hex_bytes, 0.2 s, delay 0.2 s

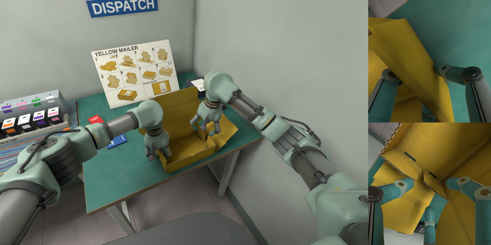R 88 532 520, -7 98 16, -64 -17 75, 58, tips 0 -36 147, 32 19 147, -32 19 147. L -96 606 433, 5 100 2, -89 6 -45, 5, tips 0 14 145, 6 -6 141, -6 -6 141. Base. Head -18 44. Camera 1430, 0 70 72, 100 0 0

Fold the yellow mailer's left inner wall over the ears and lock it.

96D7EF79073D7D84A7957800800800800800800800800800800800800800800800FFF800800800800800800800800800800800800800800
